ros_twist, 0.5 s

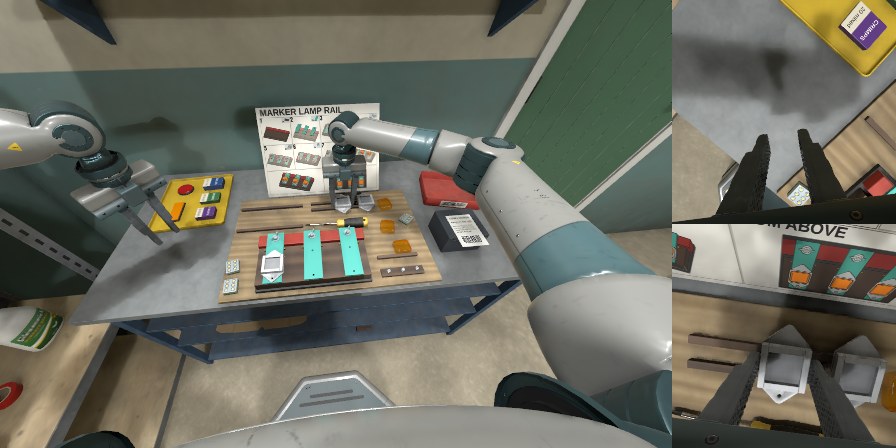R 702 -94 36, 0 0 -100, -1 -100 0, 57. L 517 368 148, 0 0 -100, 78 -62 0, 33. Base. Camera 133 -7 575, 65 -7 -76, -11 -99 0

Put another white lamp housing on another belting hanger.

right_twist: {linear: {x: 0.000, y: -0.001, z: 0.032}, angular: {x: -0.01, y: 0.01, z: 0.00}}
right_gripper: {position: 0.044}
left_twist: {linear: {x: 0.000, y: 0.000, z: 0.000}, angular: {x: 0.00, y: 0.00, z: 0.00}}
left_gripper: {position: 0.033}
cmd_vel: {linear: {x: 0.000, y: 0.000}, angular: {z: 0.000}}
